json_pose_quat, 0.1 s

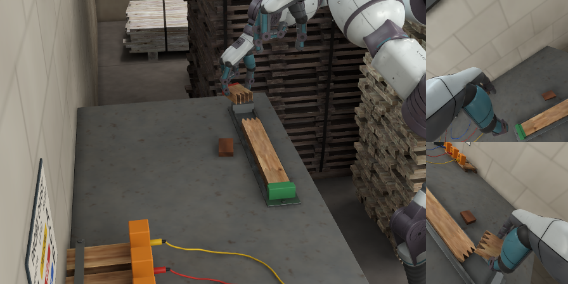R 523 -485 124, 0 1 -100, 100 2 0, 33, tips 21 21 153, 22 93 154, 9 55 79. L 619 -100 411, 0 0 -100, -95 32 0, 53, tips 21 -8 153, 21 -107 155, 9 -54 93. Base. Camera 1465 1205 985, -40 -78 -48, -89 46 -2
{"right": {"position": [0.523, -0.485, 0.124], "rotation": [0.005, -0.701, -0.713, -0.003], "gripper": 0.033, "thumb": [0.021, 0.021, 0.153], "index": [0.022, 0.093, 0.154], "middle": [0.009, 0.055, 0.079]}, "left": {"position": [0.619, -0.100, 0.411], "rotation": [0.001, -0.585, 0.811, -0.001], "gripper": 0.053, "thumb": [0.021, -0.008, 0.153], "index": [0.021, -0.107, 0.155], "middle": [0.009, -0.054, 0.093]}, "base": [0.000, 0.000, 0.000]}

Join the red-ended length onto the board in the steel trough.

{"right": {"position": [0.497, -0.480, 0.104], "rotation": [0.007, -0.783, -0.622, 0.000], "gripper": 0.017, "thumb": [0.023, 0.045, 0.148], "index": [0.025, 0.069, 0.150]}, "left": {"position": [0.620, -0.100, 0.410], "rotation": [0.001, -0.585, 0.811, 0.000], "thumb": [0.021, -0.007, 0.153]}}
